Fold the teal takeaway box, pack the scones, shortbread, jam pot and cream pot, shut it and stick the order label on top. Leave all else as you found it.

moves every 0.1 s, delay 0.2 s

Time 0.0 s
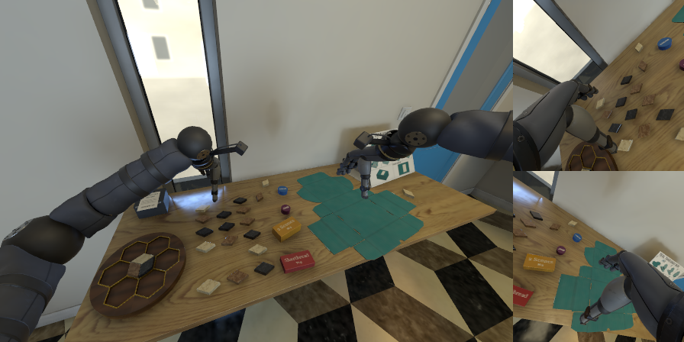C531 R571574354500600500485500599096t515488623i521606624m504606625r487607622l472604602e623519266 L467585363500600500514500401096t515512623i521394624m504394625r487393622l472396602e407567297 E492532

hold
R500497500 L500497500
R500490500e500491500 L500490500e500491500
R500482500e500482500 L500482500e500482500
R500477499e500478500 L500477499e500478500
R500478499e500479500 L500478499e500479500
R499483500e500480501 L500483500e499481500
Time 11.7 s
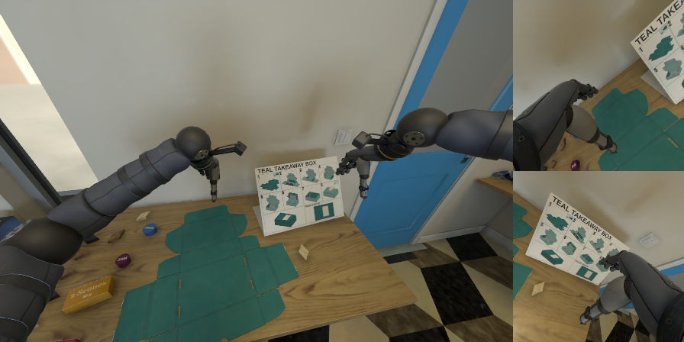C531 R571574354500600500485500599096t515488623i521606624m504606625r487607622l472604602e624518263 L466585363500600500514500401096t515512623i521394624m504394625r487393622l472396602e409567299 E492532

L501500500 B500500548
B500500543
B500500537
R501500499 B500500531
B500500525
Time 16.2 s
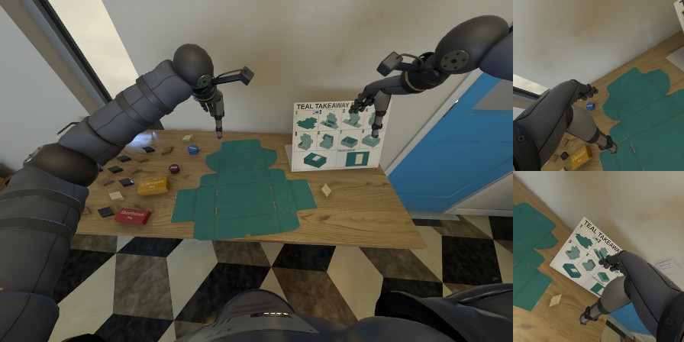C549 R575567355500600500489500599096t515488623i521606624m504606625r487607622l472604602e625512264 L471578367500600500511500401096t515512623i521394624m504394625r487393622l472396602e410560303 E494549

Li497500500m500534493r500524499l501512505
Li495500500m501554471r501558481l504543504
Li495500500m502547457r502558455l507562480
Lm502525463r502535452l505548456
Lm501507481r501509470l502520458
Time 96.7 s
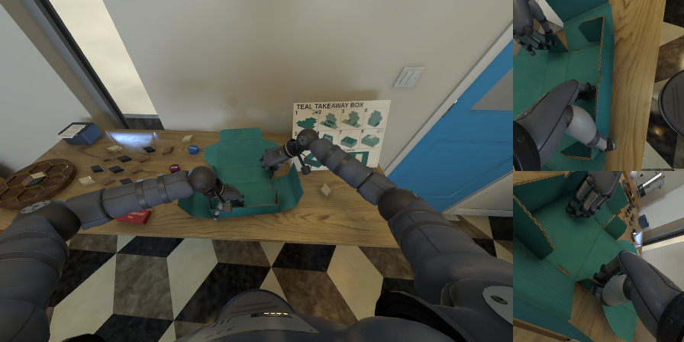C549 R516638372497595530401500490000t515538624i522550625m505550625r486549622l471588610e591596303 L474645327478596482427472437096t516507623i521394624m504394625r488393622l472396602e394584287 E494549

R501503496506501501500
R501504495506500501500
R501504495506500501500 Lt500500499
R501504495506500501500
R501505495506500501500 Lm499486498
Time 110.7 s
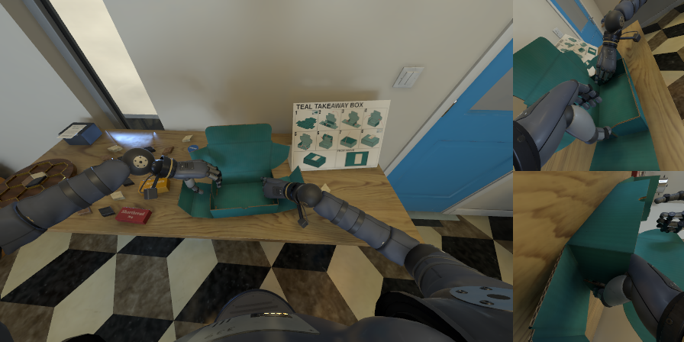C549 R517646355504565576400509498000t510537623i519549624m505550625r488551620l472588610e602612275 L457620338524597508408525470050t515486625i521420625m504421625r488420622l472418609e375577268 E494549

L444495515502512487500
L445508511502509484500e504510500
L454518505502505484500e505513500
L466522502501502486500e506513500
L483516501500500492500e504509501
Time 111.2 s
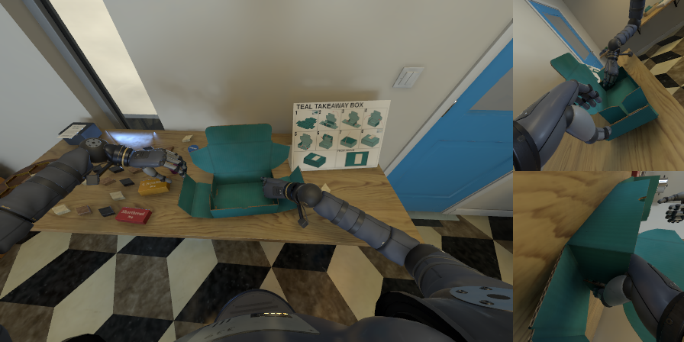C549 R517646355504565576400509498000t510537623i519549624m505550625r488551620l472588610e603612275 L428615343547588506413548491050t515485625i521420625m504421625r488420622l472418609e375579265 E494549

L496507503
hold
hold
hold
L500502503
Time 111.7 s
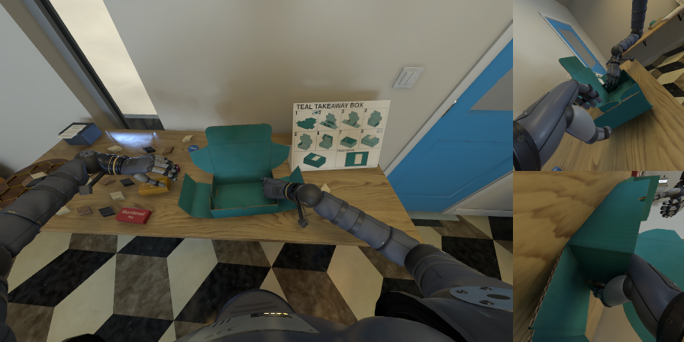C549 R517646355504565576400509498000t510537623i519549624m505550625r488551620l472588610e603612275 L421620343556583507418556492050t515485625i521420625m504421625r488420622l472418609e376583265 E494549

hold
L500503504
hold
hold
hold
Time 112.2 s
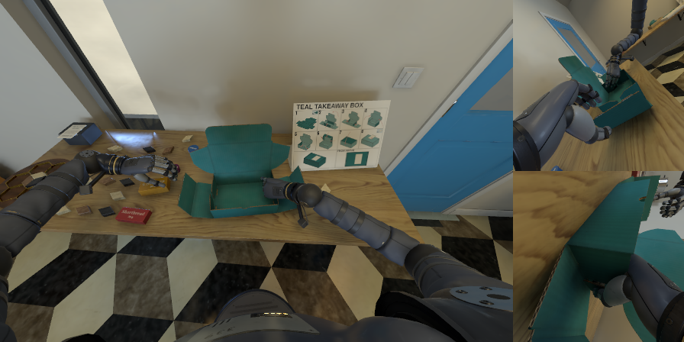C549 R517646355504565576400509498000t510537623i519549624m505550625r488551620l472588610e603612275 L421620343556583506418556492050t515485625i521420625m504421625r488420622l472418609e377583265 E494549

L494514502499500498500
L489527502500500496500
L491537502500500493500
L497540503500500491500
L506536504501500492500
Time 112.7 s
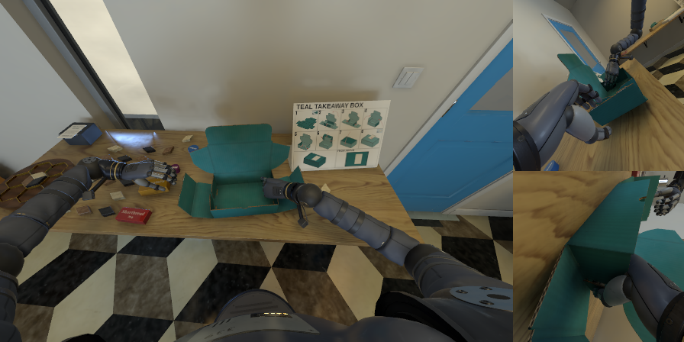C549 R517646355504565576400509498000t510537623i519549624m505550625r488551620l472588610e603612275 L418627343559580507420560492050t515485625i521420625m504421625r488420622l472418609e378586267 E494549

L513526504501500495500
L520509505500501500500
L525494505499501504500
L527486505499500504500
L526484505
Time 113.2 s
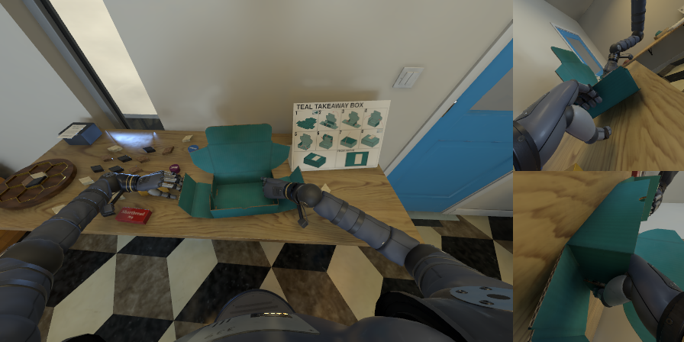C549 R517646355504565576400509498000t510537623i519549624m505550625r488551620l472588610e603612275 L425639343566575507426567493050t515485625i521420625m504421625r488420622l472418609e387595271 E494549

L526487506500500497500
L527491506500500493500
L528496506501500489500
L528499506501499487500e518522501
L528500506501500486500e524526501
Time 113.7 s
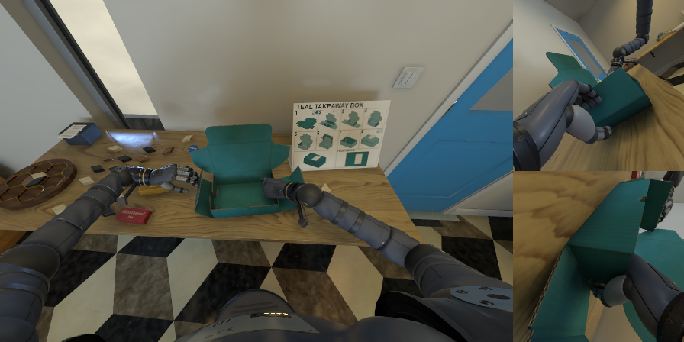C549 R517646355504565576400509498000t510537623i519549624m505550625r488551620l472588610e603612275 L439632345569572507429570493050t515485625i521421625m504421625r488420622l472418609e386596269 E494549

L528500505501500487500e525524502
L527498506500500492500m500499500e518516501
L525497506e509508501
L516499504e503503501
L506501503
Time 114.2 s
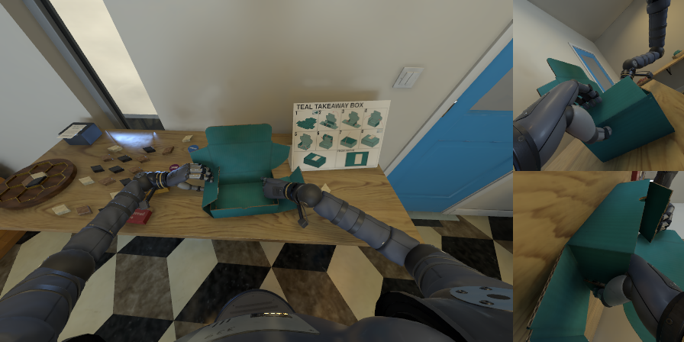C549 R517646355504565576400509498000t509537623i519549624m505550625r488551620l472588610e603612275 L455629346583556508444583494051t515486625i521421625m504421625r488420622l472418609e397606270 E494549

L501502503
hold
L501503503500500501500i500504500m500504500r500504500l500505500
L506506504501500510500i500505500m500505500r500505500
L510510505502499519500i500505500m500505500r500505500l500505500
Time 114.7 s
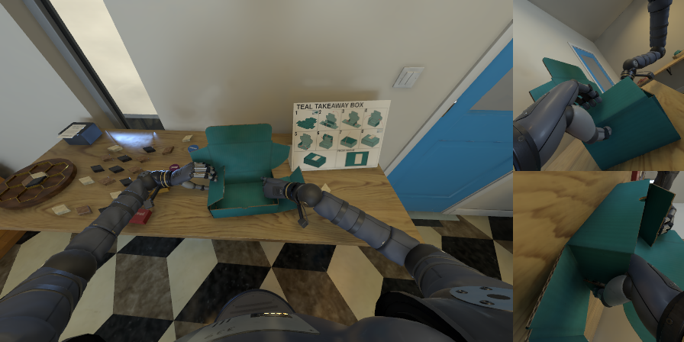C549 R517646355504565576400509498000t509537623i519549624m505550625r488551620l472588610e603612275 L457629347582556508444583494051t515486625i521421625m504421625r488420622l472418609e397607270 E494549

L511512504507498524500i500504500m500505500r500506500l500505500
L509514502511497526500i500504500m500505500r500506500l500505500
L507513501515496525500t500494499i500502500m500501500l500504500
L505513501517495524500t500492499i500502500e481486490
L503513500518494522500t500491499i500504500m500501500r500503500l500503500
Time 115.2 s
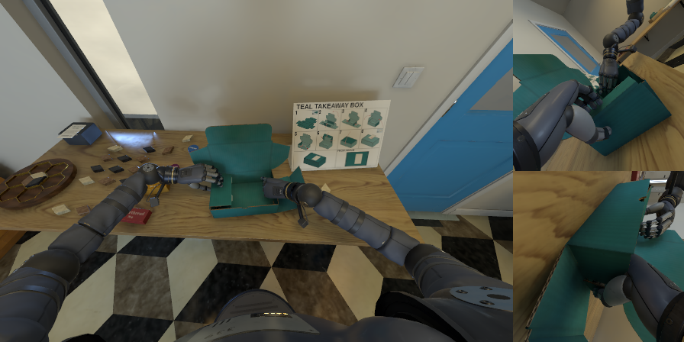C549 R517646355504565576400509498000t509537623i519549624m505550625r488551620l472588610e603612275 L461635347554582520417555501043t515486625i521427625m504428625r488429622l472427609e391603268 E494549

L502512501520493520500i500505499l500503500
L502511502520493517500i500506499m500504499r500503500l500503500
L502510503519493514500t500497500i500505499r500503500l500503500
L502508504516493511500t500495500i500505500m500503500
L501506504513494509500t501493499m500503500r500502500l500502500
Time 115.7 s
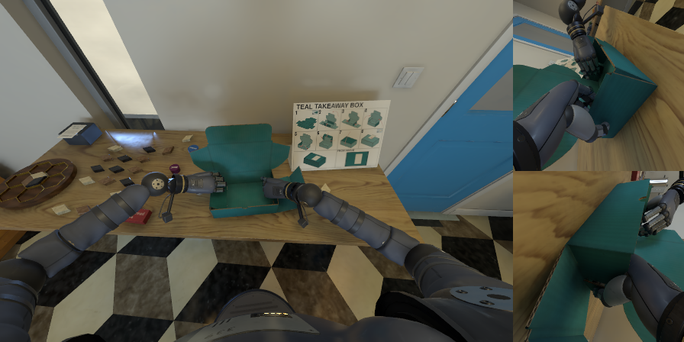C549 R517646355504565576400509498000t509537623i519549624m505550625r488551620l472588610e603612275 L461639348517581555402519502032t515477624i521431625m504430625r488433622l472431609e383597262 E494549

L500505504509496507500t501492499i500505500m500503500r500502500l500502500
L499504504506497505500t501490498i500507499m500504499r500503500l500503500
L498504505503497503500t501490498i500508498
L497504505500498502500t501489498i499509498m500503500r500503500l501503500
L497504504499498502500t501489498i499510498m500503500
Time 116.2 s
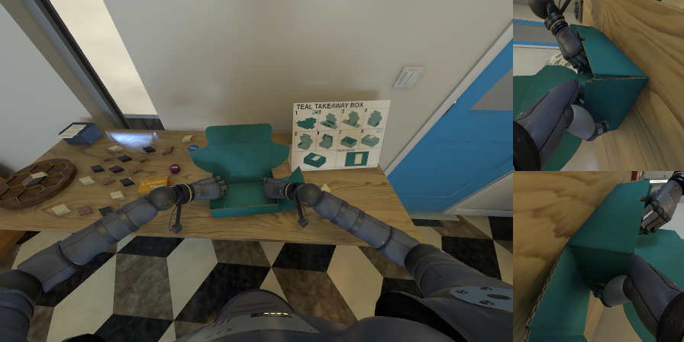C549 R517646355504565576400509498000t509537623i519549624m505550625r488551620l472588610e603612275 L460641348502570571400506496024t515473624i521434625m504435624r488437622l472435609e382599258 E494549

L497504504500498502500t501488497i499511497r500502500l500502500
L497505504500498502500t502487496i500513496m500503499r500502500l500502500
L497505504499498502500t503486496i500515496m500504499r500502500l500502500
L497505504499499502500t503486496m500505499
Lt503486496i499515496
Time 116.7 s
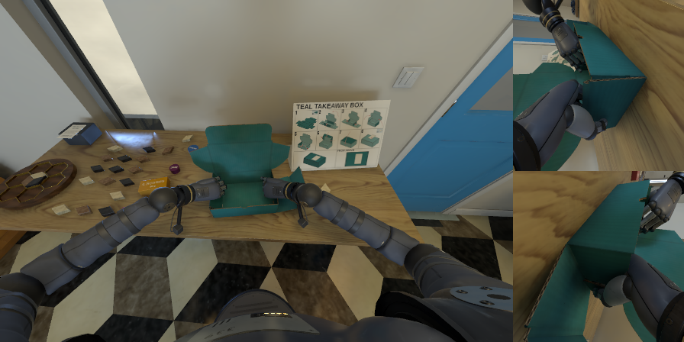C549 R517646355504565576400509498000t509537623i519549624m505550625r488551620l472588610e602612275 L459641348498570571400504493018t514469623i521435625m504438624r488441622l472439609e383601257 E494549

Lt504485495i498515495
Lt504484495i498515495
Lt505481494i499516495m501506498r500502500l500502500
L497507505499499501500t505480494i500517495
L497510505t505482495i500515496
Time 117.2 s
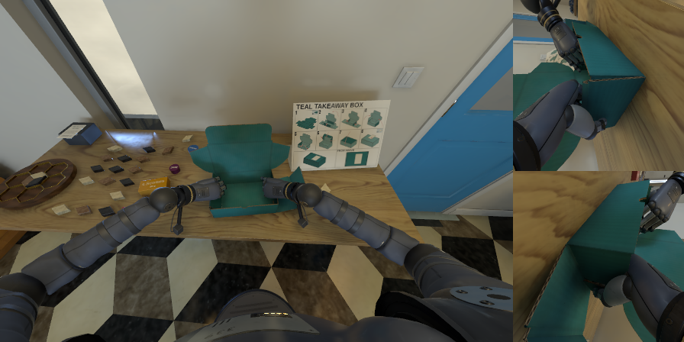C549 R517646355504565576400509498000t509537623i519549624m505550625r488551620l472588610e602612275 L459641348497570571400503493016t514468623i520436625m504439624r488442622l473440609e383601257 E494549

L497513504499499502500t505485496i499515495r500502499
L498514504499499502500t506489497i499512496r500505498
L498516504498498502500t506491498i499510497m500503499r500504498
L498517504i499507498
L497517504t505491497i499505498r500502499
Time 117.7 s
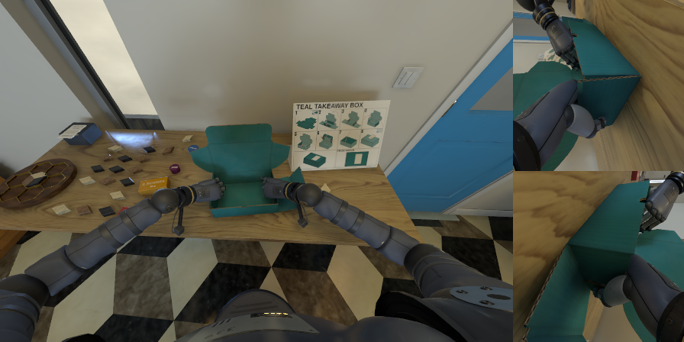C549 R517646356504565576400509498000t509537623i519549624m505550625r488551620l472588610e602612275 L458643349494570572400501491008t514466623i521443624m505443623r488444621l473442609e384602257 E494549

L497516504498499502500t504489497i500507498m500503500r500501500l500501500
L497518503498498502500l500502500
L496520503t501489497i500504499m500501500l500502500
L496522504499499502500t501488497i500504499m500501500l500502500
L496524504
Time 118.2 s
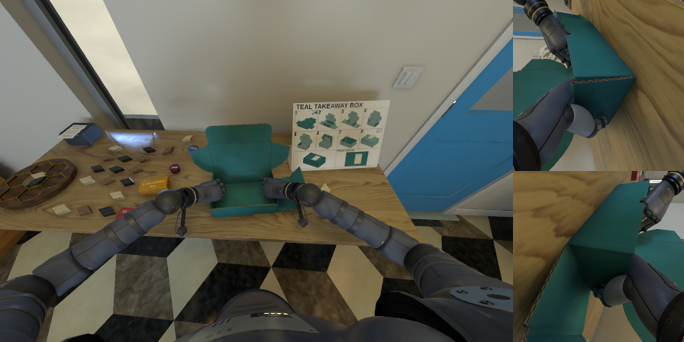C549 R517646356504565576400509498000t509537623i519549624m505550625r488551620l472588610e602612276 L458646349491571570401500488006t515466623i521446624m505444624r487444621l472443609e386604257 E494549

L496523504t503489497
hold
hold
R499503505499500500500
hold
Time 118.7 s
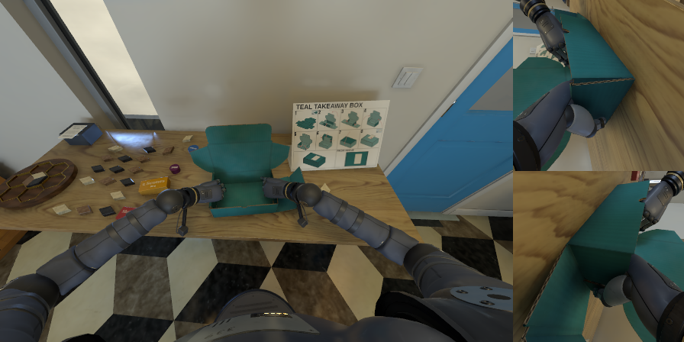C549 R517646356504565576400509498000t509537623i519549624m505550625r488551620l472588610e602612276 L458647350490572568401498487006t512465623i521446624m505444624r487444621l472444609e386605258 E494549

hold
hold
R499502504
hold
hold
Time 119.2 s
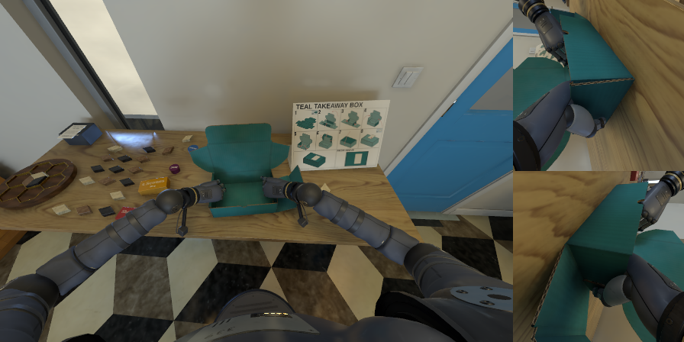C549 R517646356504565576400508498000t510537623i519549625m505550625r488551621l472588610e602612276 L458647349490572568401498487006t512466623i521446624m505444624r487444621l472444609e386605257 E494549

hold
Rt508532485i500484492m500491495r500497499l501501500
Rt504517494i500492497m500495498r500499500 L496519504502500501500t505481493i500507497m500503499r500502499
Rt500500499i499500500m501500500r501500500l500499500 L496517504502500502500t506474489i499511496m500505498r501503499
R499503504t500499500i499502500m500502500r500502500l500501500 L496515504502500503500t506473488i499511495
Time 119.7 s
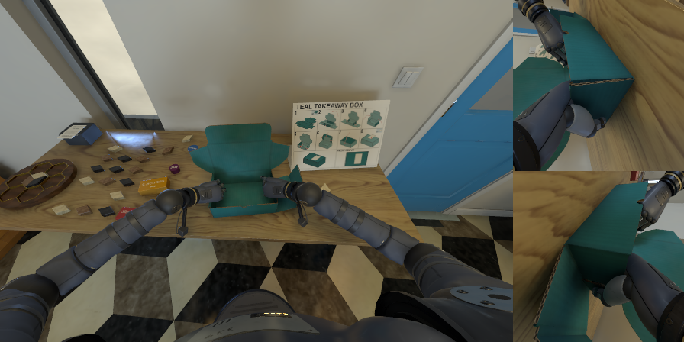C549 R517646356504565576400509498000t511537623i520549625m504551625r487551621l472588610e602612276 L458647349489572568401498486006t512465623i521446624m505444624r487444621l472444609e386605257 E494549

R499503504t500498500i500503500m500503500r500503500 L496513504502499503500t506473489i499513495m500506498l500502500
R500497502499500499500t500498500i500504500m500504500r500505500l500504499 L497511504
R501487500498500498500t502493500i500511500m500510500r500510500l500506498 L497509504502499502500t506473488
R502475499497500500500t503485500i500518500m500518500r499513501l500510496 L497508504502498502500l501502499
R503463498494499502500t503480501i501521501m500519500r500521501l501508496
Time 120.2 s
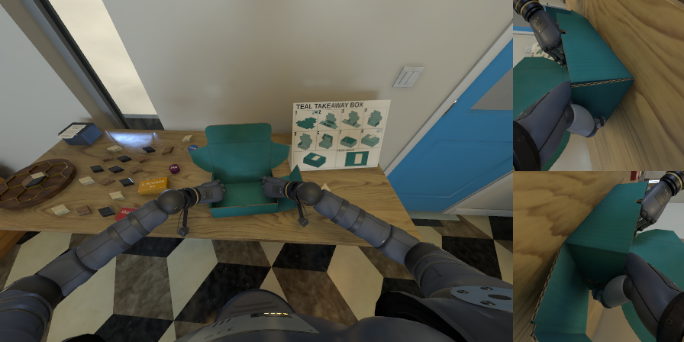C549 R517644355505565575400510498006t510534624i519554625m505555625r488555621l471591609e602612275 L458647348486572568401495485004t513464623i521446624m504445624r488444621l472445609e387606256 E494549

R505458498487497505500t503487501i501517501m499514500l501508496
R507460498479494508500m499509500r500510500l500507496e512474520
R510464499474492511500i501504500r500504500e508477517
R514466500471492513500l500502499e506479516
R524471505469493513500m500501500l499500500e504482513 Ll500501500
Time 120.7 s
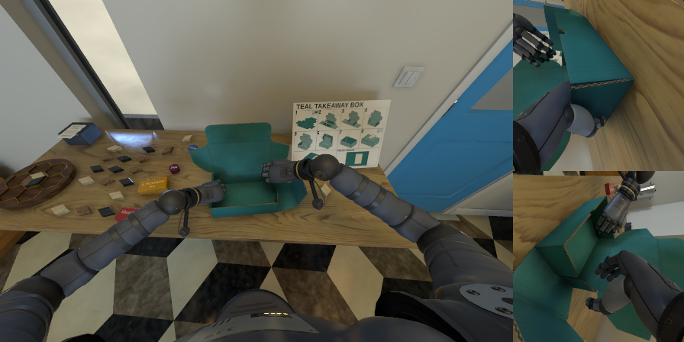C549 R520623352491584553401497489049t515514625i520579626m504578625r488579622l472602603e609599285 L458647348485571568401494484004t513464623i521446624m504445624r488445621l473446609e388606256 E494549

R541481512469495514500r500501500l500498501
R555494516471496516500l500497502
R563507517476497518500l500496502
R560517515483498519500l500495502
R547524510490499518500l500495502
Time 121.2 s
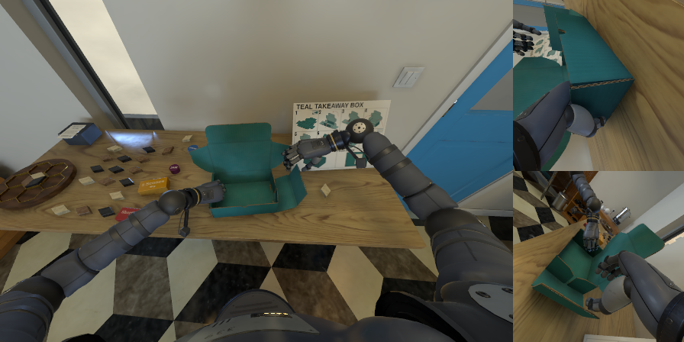C549 R540615354465594507407466488050t515514625i521579626m504579625r488580622l472600604e611593288 L458647348485571568402494484004t513464623i521446624m504445624r488445621l472446609e388607256 E494549

R531523505496499513500l500497501
R515515503499500506500l500498501
Rl499500500
Rl499498500
Rl500496500
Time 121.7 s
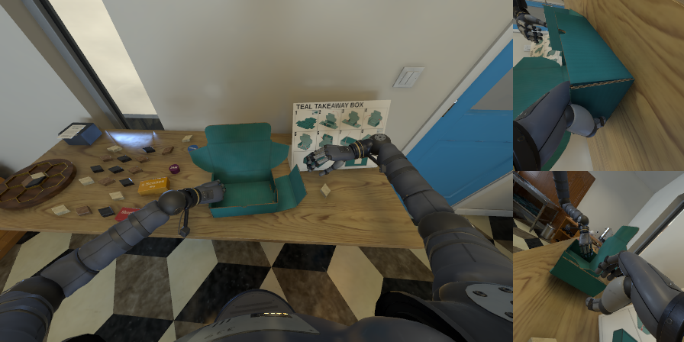C549 R557622357444583495418444492050t515514625i521579626m504579625r488580622l473590609e608596288 L458647348485571568402494484004t513464623i521446624m504445624r488445621l472446609e388607256 E494549

Rl500493500
Rl500497500
R498501502l500499499
Rl500501499
hold
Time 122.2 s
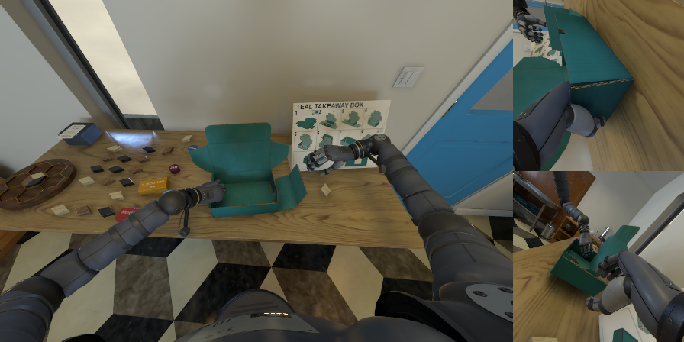C549 R557623357444583495417444492050t515514625i521579626m504579625r488580622l473581610e608596288 L458647348485571568402494484004t513464623i521446624m504445624r488445621l472446609e388607256 E494549

hold
R500515502499500503500
R500529502499500505500
R500537502499500506500
R499537502499500507500
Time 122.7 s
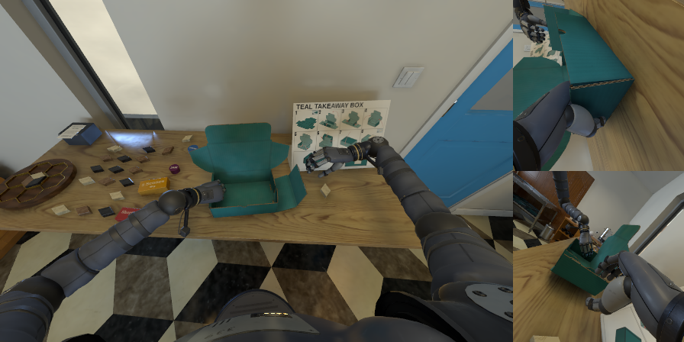C549 R557627357442581494419442492050t515515625i521579626m504579625r488580622l473582610e607597288 L458647349485571568402494484004t513464623i521446624m504445624r488445621l472446609e388607256 E494549

R491528500499500506500
R482515500499500504500
R476500500500500500500e499505497
R474490499500500498500
R475485499500500498500
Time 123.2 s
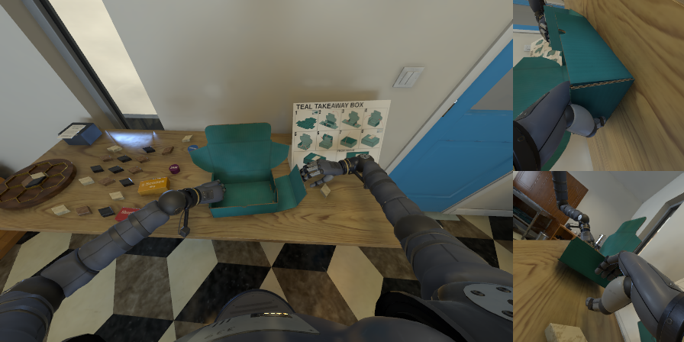C549 R552640356434575493426434493050t515515625i521579626m504579625r488580622l473582610e599604290 L458647348485571568402494484004t513464623i521446624m504445624r488445621l472446609e388607256 E494549

R475485499
R474488500500500504500
R473493500499500509500
R473497499498500512500
R474499499498500513500
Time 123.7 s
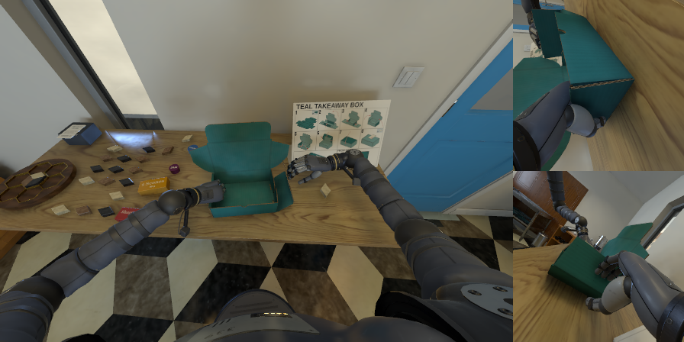C549 R538632355433574493427432492049t515515625i521579626m504579625r488580622l473582610e599606288 L458647348485571568402494484004t513464623i521446624m504445624r488445621l472446609e388607256 E494549

R474499499499500513500
R473499500499500512500e483510500 Lt505473488m500506497l499501500
R473499499499500507500e488507500
R476497499
R485498500
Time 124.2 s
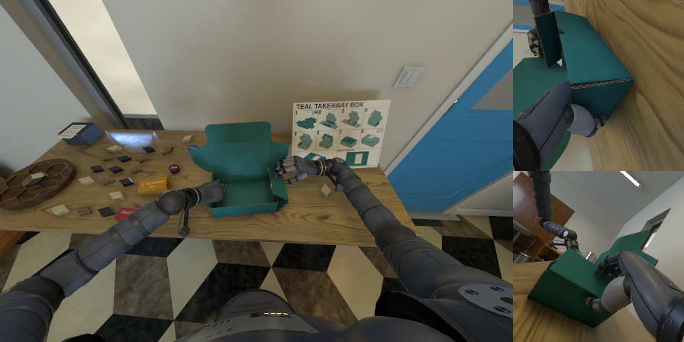C549 R523630353418556491444417494050t515514625i521579626m504579625r488580622l473582610e590612287 L458647348485571568402494484004t513464623i521446624m504445624r488445621l472446609e388607256 E494549

hold
hold
R499501502t500501499
R498502502500500499500i500495500m500496500r500496500l500497500
R494505502503500491500m500495500r500495500
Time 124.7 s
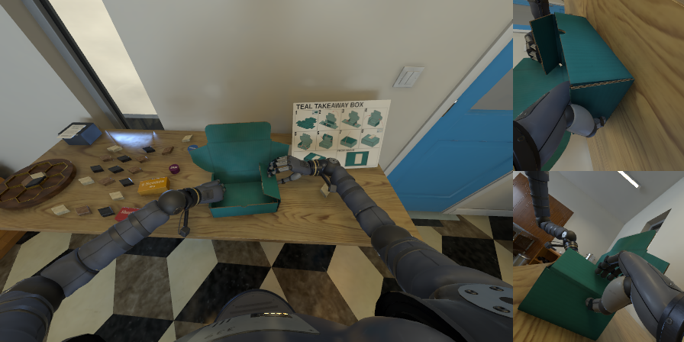C549 R518629353418556492444417494050t515514625i521579626m504579625r488580622l473582610e588613287 L458647348484571568402494484004t513464623i521446624m504445624r488445621l471446609e388607256 E494549

R490509501506501482500i500494500m500495500r500495500l500497500
R489512500511502477500t500500501i500494500m500495500r500495500l500497500
R491514499516502477500i500494500m500495500r500495500l500496500
R493513498519504478500t501508500i500496499m500499500r500495500l500492500
R495513498521505479500
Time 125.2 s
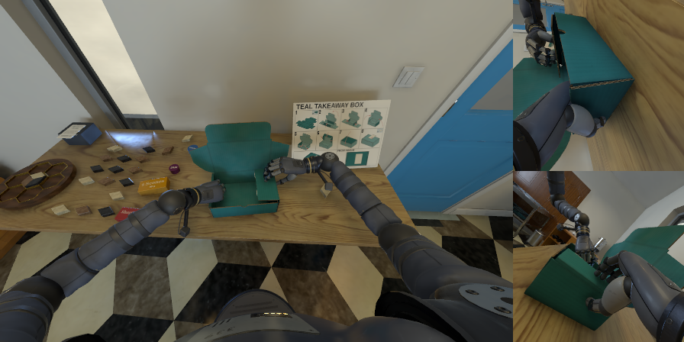C549 R515633353436577502424437486044t515514624i521572626m504573625r488573622l473577609e592611287 L458647348485571568402494484004t513464623i521446624m504445624r488445621l471446609e388607256 E494549

R497512499523506482500t500509499i500496499m500499499r500495500l500493500e520494489
R498511500524507485500i500495499m500497499
R498510500523507488500i500494500r500497500 Ll501501500
R498509501521507490500t500504499i500494499m500498500r500498500l500498500
R498508503518507492500t500506499i500495499m500497500r500498500l500498500
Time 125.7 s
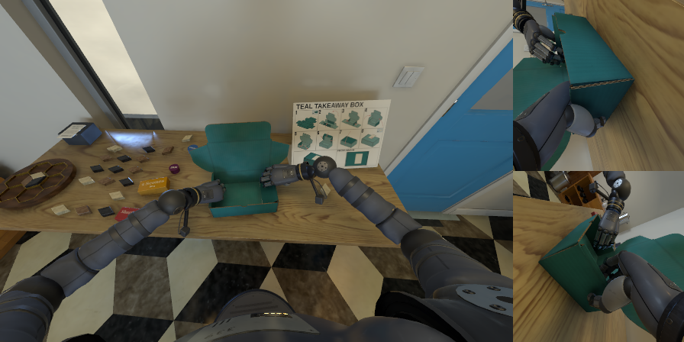C549 R514639353467584543406475477031t515523624i521568625m504570625r488566622l473568610e602608282 L458647349485571568402494484004t513464623i521446624m504445624r488445621l472446609e388607256 E494549

R499506503515506494500t501507499i500495499m500497500r500498500l500498500
R499504503511504495500t501507499i500495499m500497500r500498500l500498500
R500504503506503496500t501508499i500494499m500497500r500498500l500498500
R501504503503503497500t501509499i500493499m500497500r500498500l500498500
R502504503501502498500t501510498i500492499r500498500l500498500
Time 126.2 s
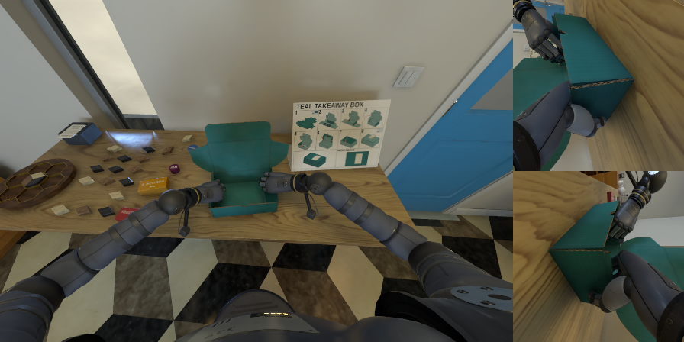C549 R514640354483571568402492483024t515526623i521564624m504566624r488563622l472565610e604610275 L458647349484571568402494483004t513464623i521446624m504445624r488445621l472446610e388607256 E494549

R503504504500502498500t501512497i500490498m500497499r500497500l500497500
R503505504500502498500t501513497i499489497m500496499r500497500
R503505504499502498500t502513496i499487496l500498500
R504506504499502498500t502513496i499486496m500497499r500498500l500498500
Rt503514496i499484495m500497499
